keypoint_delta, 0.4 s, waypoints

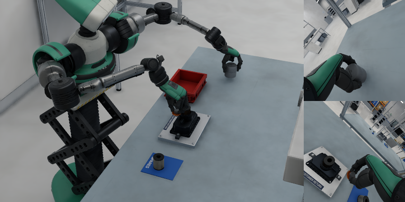R 81 988 1446, -1 100 0, 97 1 -25, 13, tips 15 31 124, 24 59 125, 7 60 125, -10 42 59, -22 40 54. L 376 1091 1944, 0 100 1, -95 0 -30, 50, tips 15 -14 124, 24 -79 125, 7 -80 125, -10 -43 56, -22 -41 51. Base. Camera 1151, -1 55 84, 100 2 0

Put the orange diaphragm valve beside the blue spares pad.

R455507403513501500486500501t500507498i500498499m500496498r500500500l500501499 L500500500514500505486500496t505453483i497525494m499523493r500501500l500500500 B500500500
